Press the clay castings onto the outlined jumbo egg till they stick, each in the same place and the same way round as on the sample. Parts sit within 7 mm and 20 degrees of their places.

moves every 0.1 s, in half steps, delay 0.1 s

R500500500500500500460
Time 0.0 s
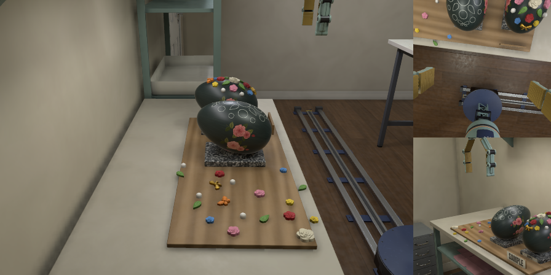C525 R583545535500600500504500600176e690414547

R494506490500500500460
R486514476500500500460
R473528454500500500460
R463538437500500500460
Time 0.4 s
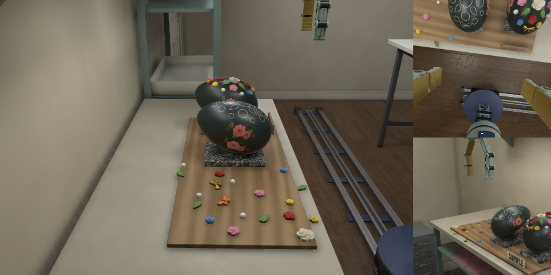C525 R580548530500600500504500600142e686416545

R456546424500498500460
R453552417499498502460
R451554414499500502460
R449554413498500503460
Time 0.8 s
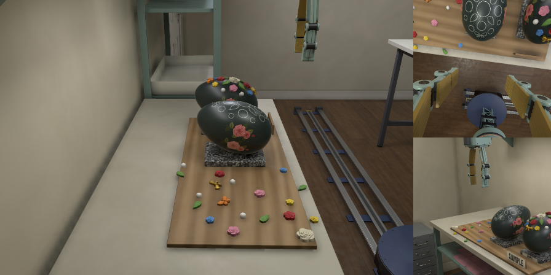C525 R570559513501600501503499600084e672423536

R448554414496498502460
R450552415496498502462
R448556414
R451556414498498503500
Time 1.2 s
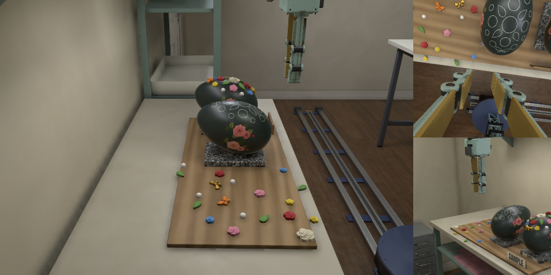C525 R559571494502600501503499600032e658433525

R450556415
R450558415
R450560415495498504500
R452558416
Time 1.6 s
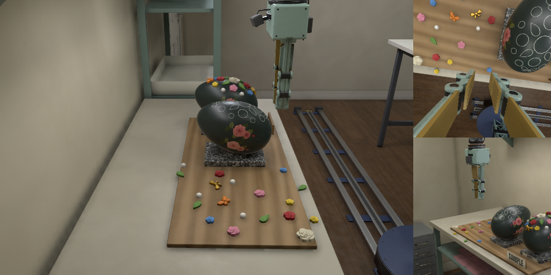C525 R548583476502600501501499600032e645446514

R451560418
R451562418498498503500
R451564418
R452566419
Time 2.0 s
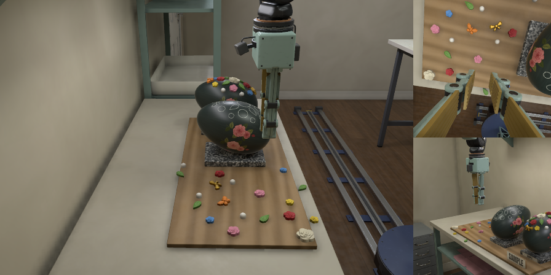C525 R536598456502600502500498600032e633462502

R455570423
R454574424495498504500
R457578431
R463580437
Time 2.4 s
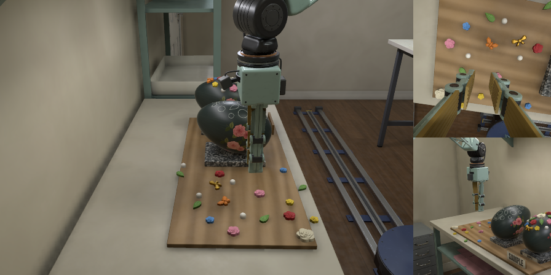C525 R528612442502600501499499600032e623481491

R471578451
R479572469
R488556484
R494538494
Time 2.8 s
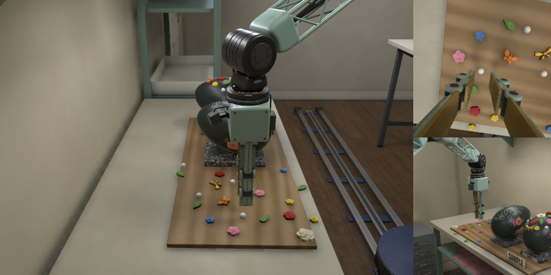C525 R524627435502600501499499600032e618495485

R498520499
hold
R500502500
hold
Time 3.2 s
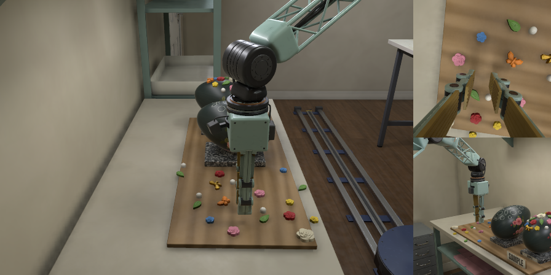C525 R523630434500600500499500600032e618496485

hold
R498496511
R495490525
R492486549
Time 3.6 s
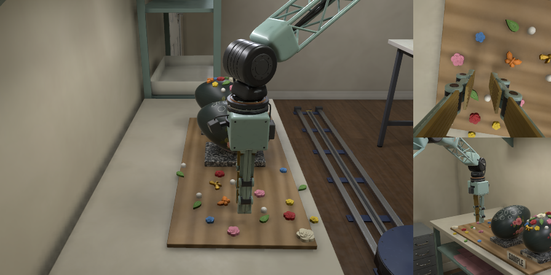C525 R523629437500600500499500600032e618494486

R490484568
R489482586
R489484595
R490490601
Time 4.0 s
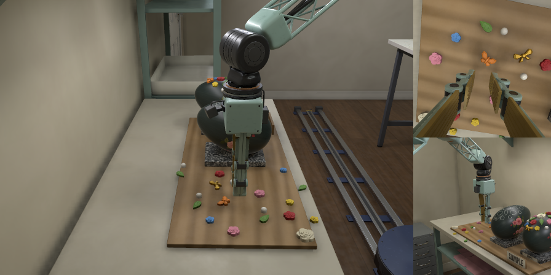C525 R521626454500600499499501600032e617487497

R492494597
R495506580
R496516562
R497522537
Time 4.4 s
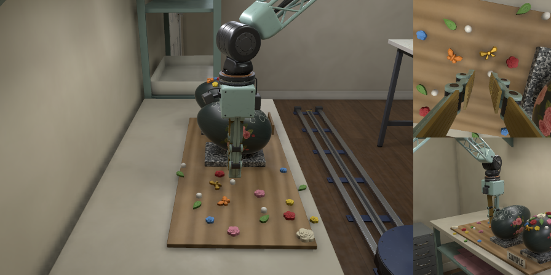C525 R520626472500600499499501600032e616482507

R500524516
R501516503
R499508497
hold
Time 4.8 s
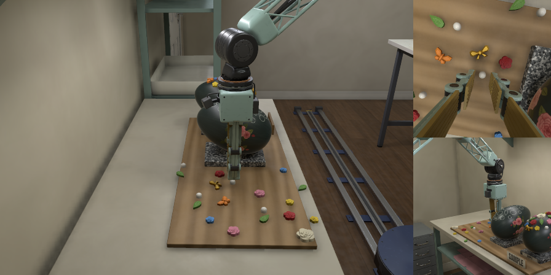C525 R520630474500600499499501600032e615484508

hold
R500502500502500501494
R500512500
R500522500
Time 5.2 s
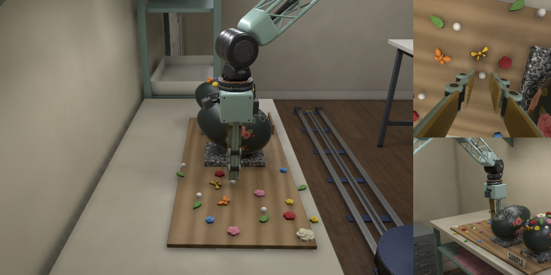C525 R520631474500600500499500600031e614484507

R499526502
R500522500
R500516500
R500510500
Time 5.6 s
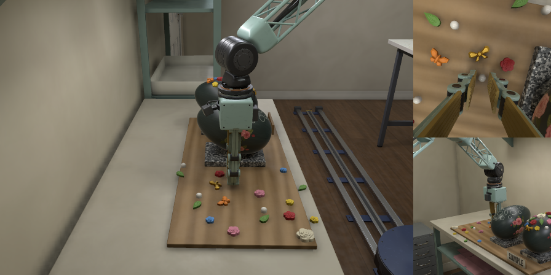C525 R519636474500600500499500600026e613487507

hold
R500500500500500500485
hold
hold
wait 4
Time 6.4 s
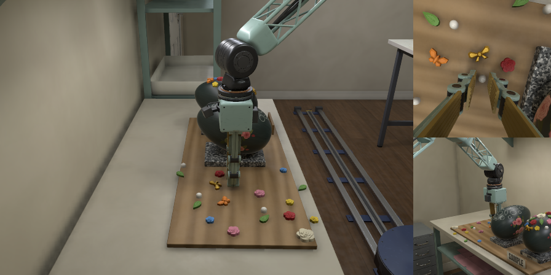C525 R519636474500600500499500600018e613487506

hold
R500498500500500500495
R500482500
R502462501500498500500
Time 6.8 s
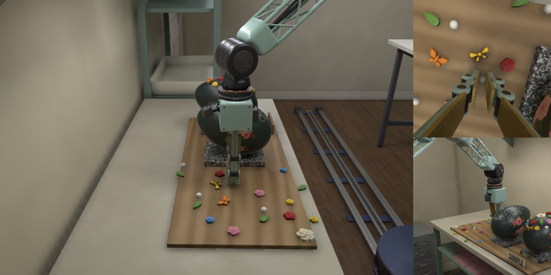C525 R519635474500600500499500600013e613486507

R505436503507494504500
R509422505517490507500
R517420507525488508500
R521432512532484509500
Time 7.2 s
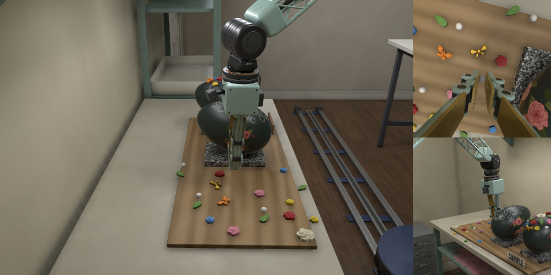C525 R521620475495599509493491599013e621476505

R526444515536482509500
R529448517538482510500
R527454518538484510500
R528456519537484508500
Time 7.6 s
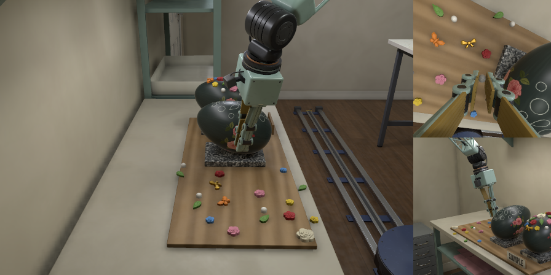C525 R527608479485594531482467593013e631468497

R529458522538484506500
R530456524538486506500
R534458529538486506500
R534460536537486503500
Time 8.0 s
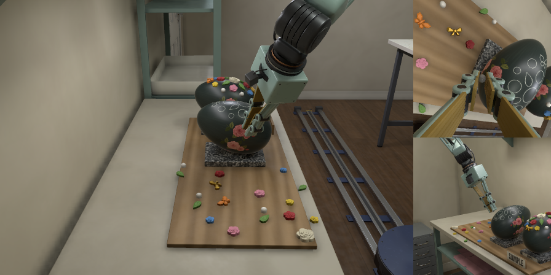C525 R534599484475583551474444579013e639463490

R530468540533490503500
R522482545527494502500
R510500538519496499500
R499510525
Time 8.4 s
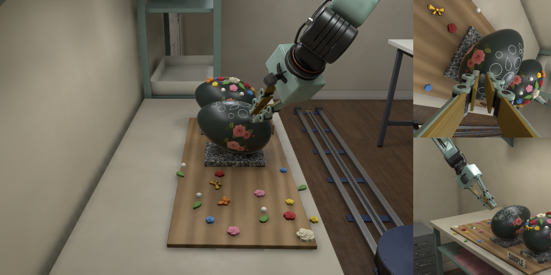C525 R539595493470572563470430565013e642460488

R496512511
hold
R503500499502500501500
hold
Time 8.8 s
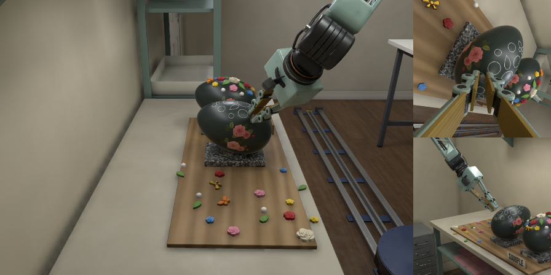C525 R538596494471571564470429564013e641462488

R500500500
R499502502
R496506507
R493510512
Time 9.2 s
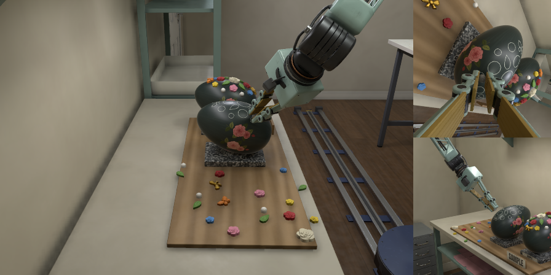C525 R538597494471571564470429564013e641462488

R493512512
R495510509
R497506505
R500504504
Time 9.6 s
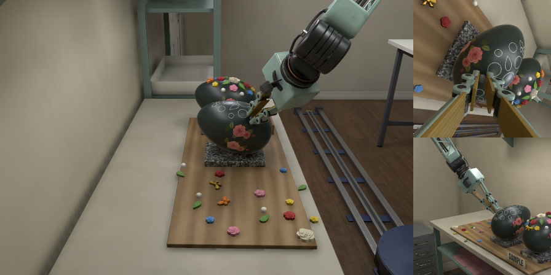C525 R537599496471571564470429564013e639463489

R500504504
R497506505
R497506505
hold
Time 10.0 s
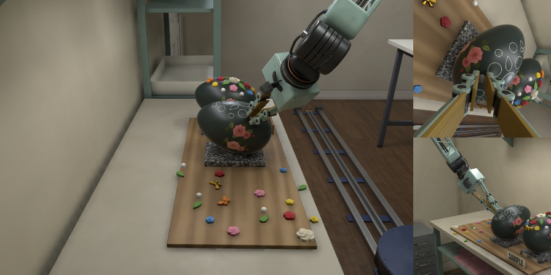C525 R537599497471571564470429564013e639463489

hold
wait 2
R497506505500500500510
R497506505500500500505
hold
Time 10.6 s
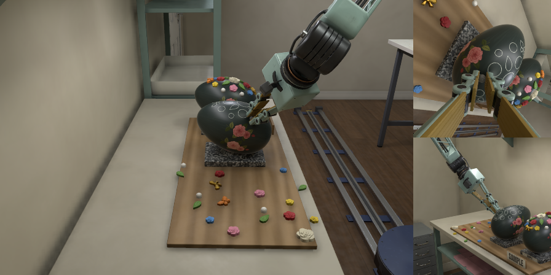C525 R537599497470571564470429564020e639464489

hold
hold
hold
hold
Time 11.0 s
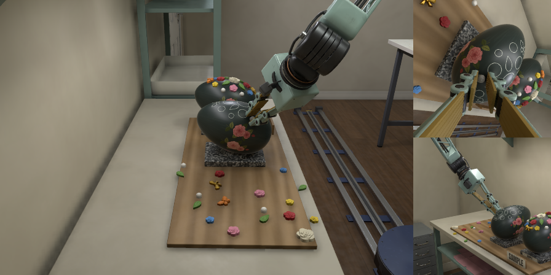C525 R537599497470570564470429564019e639464489

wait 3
R499502502
R501498498
R502496497498500499505
R502494497
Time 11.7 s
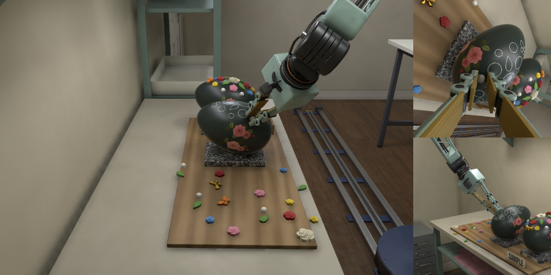C525 R537599497471571564470429564019e639463489

R501496498
hold
hold
hold
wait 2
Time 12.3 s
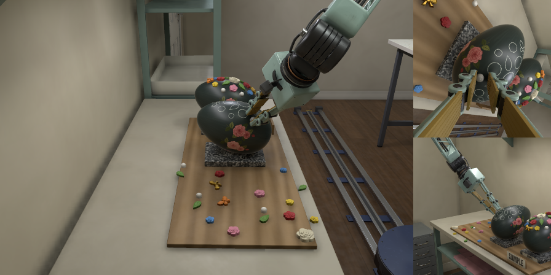C525 R537599497471571564470430564024e639463489

R500500500500500500487
hold
hold
hold
R500500500500500500496
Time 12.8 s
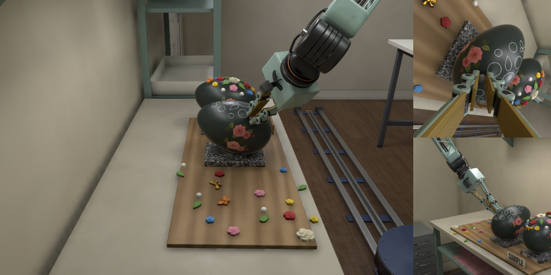C525 R537599497471571564470430564014e639463489

R500500500500500500496
R500500500500500500505
hold
R503494495
R507482483
R509478464497500498500
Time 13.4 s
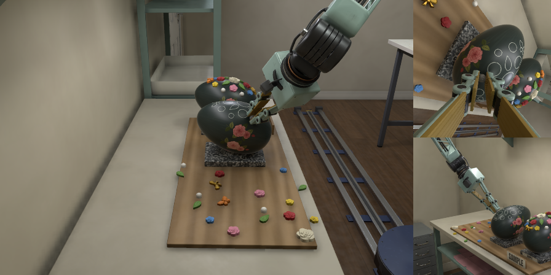C525 R538597495470571564470430564013e640462489

R506486446490500497500
R499510442482502492500
R489534447473500487500
R480552458465500484500
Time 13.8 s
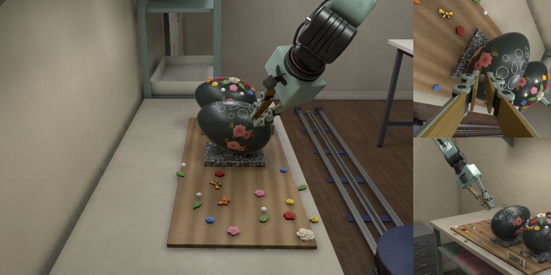C525 R537598483475579556467439572013e640463487

R480554467463500483500
R479550472461498484500
R480552475460498486500
R483554478460500486500
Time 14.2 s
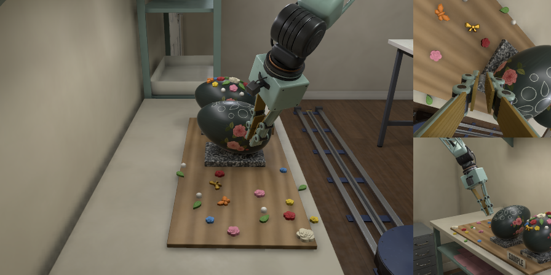C525 R533610477485593534461463584013e633467494

R482558480462500485500
R482562483462500485500
R483572485462500485500
R487574490468500488500
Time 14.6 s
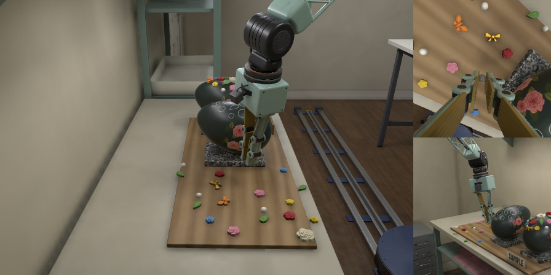C525 R530623472496599511458489590013e624474502

R493570496479500492500
R497556501488500497500
R499540502
R499522502
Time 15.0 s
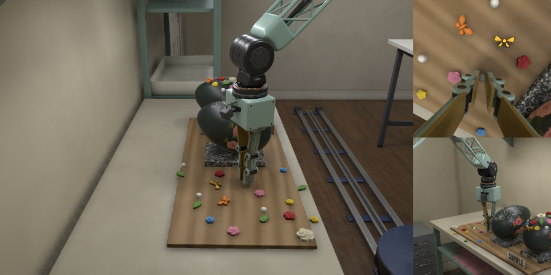C525 R529635472500600500458500591013e618481505

hold
R502504501500500500513
hold
R502504501500500500500
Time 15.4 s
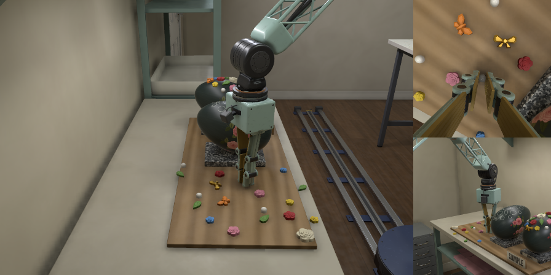C525 R529636472500600500458500591013e617481505

hold
R500500500
hold
hold
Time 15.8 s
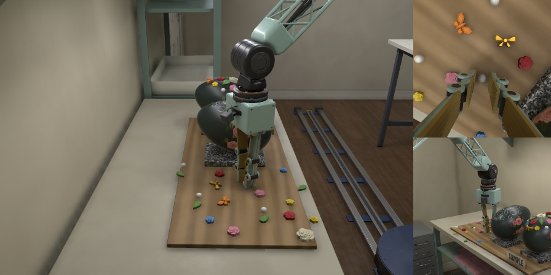C525 R529636472500600500458500591027e617481505

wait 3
R500482500
R495462497500498500505
R473450487500492500500
R445456475500484500500
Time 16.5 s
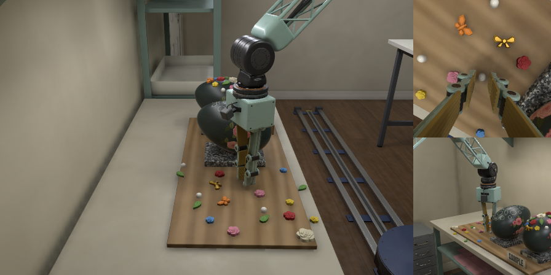C525 R528631472499600500457500590027e619479505

R419472464501476498500
R408480460500470500500
R405494456500468500500
R410500459499470502500
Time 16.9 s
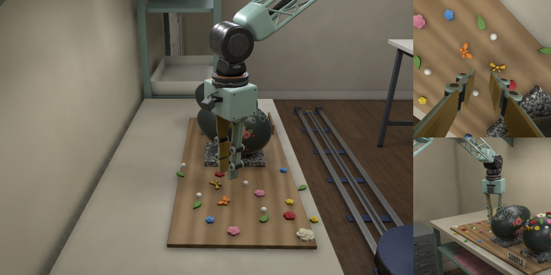C525 R511624464501600500441500581032e610496502

R423514465498476503500
R442524473498484503500
R465528484500492504500
R485530494
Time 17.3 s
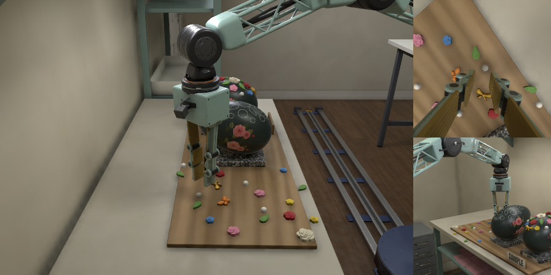C525 R496627458502600500429501571032e602517498

R497518498
R498506499498500503500
hold
R500498500
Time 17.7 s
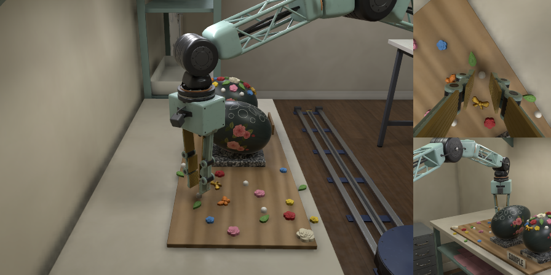C525 R496630457500600500429500570032e602517498

R500502500500498500494
R500504500500486500500
R500504500500474500500
R500504500500466500500
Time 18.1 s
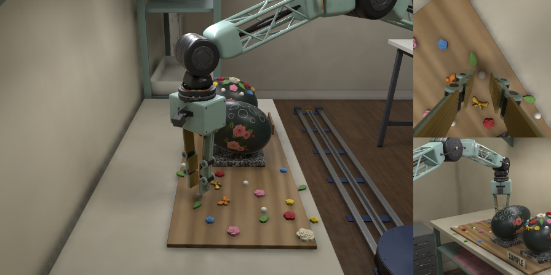C525 R495630457500600500424500565027e602517498

R500506500500466500500
R500510500500478500500
R500514500
R500518500
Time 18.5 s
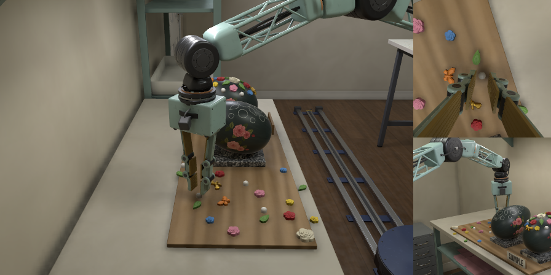C525 R495632457500600500413500549026e602518498

R500520500
R500518500
R500512500
R500506500
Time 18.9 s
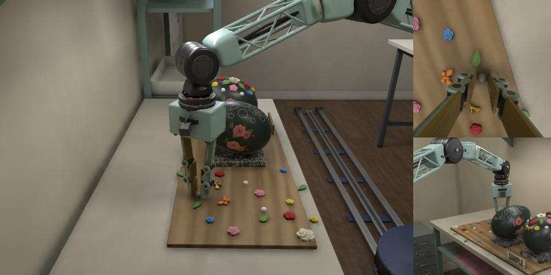C525 R495636457500600500413500549026e602519498

hold
R500500500500500500485
hold
hold
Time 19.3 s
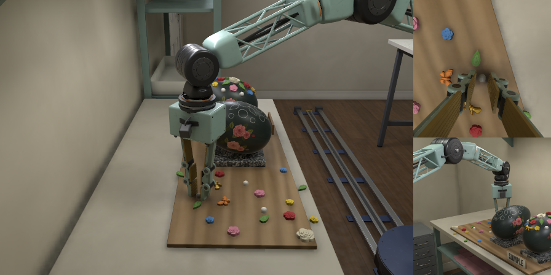C525 R495636457500600500413500549017e602519498

hold
R500498500500500500495
R500484500
R502464501
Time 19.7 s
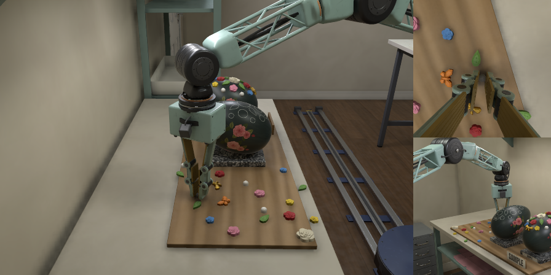C525 R495635457500600500413500549013e602519498

R512440507505504503500
R526424515510510506500
R543420525518516508500
R556430535523520511500
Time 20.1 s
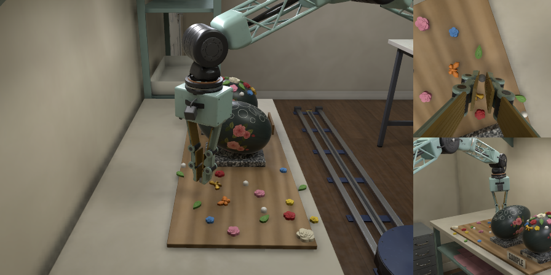C525 R501620460495600506417493555013e609501498

R558442539529524514500
R558446536530524515500
R554454534530524515500
R553458536529524514500
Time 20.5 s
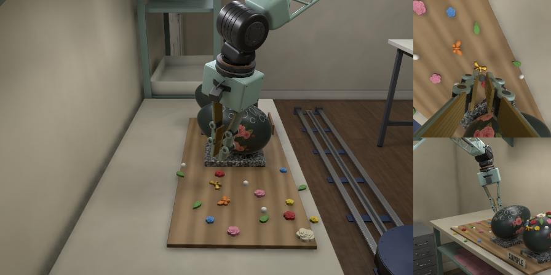C525 R513609468486596525429472565013e622481494

R552460537528524516500
R552462537528524519500
R554462538527522521500
R555462541526522522500
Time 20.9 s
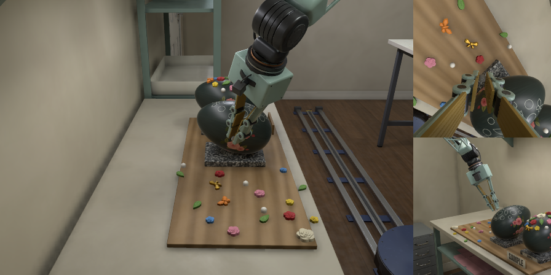C525 R524601476477587544446451569013e633470489

R557462549526522522500
R560466556525522521500
R551478560519518518500
R534492557515512514500
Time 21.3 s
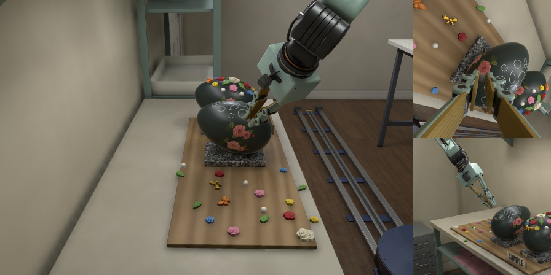C525 R536594487470575559465434566013e642461488

R514508543510508506500
R500516528506506501500
R496514514
R497506505
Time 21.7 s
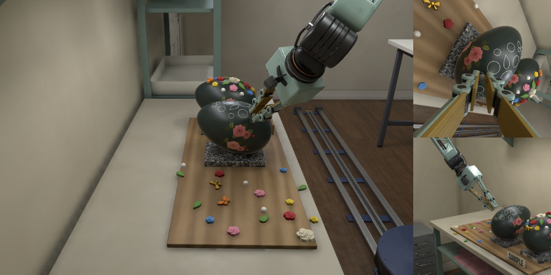C525 R538596494471571564470430564013e641462488

hold
hold
R499506506
R496512511
R493514512
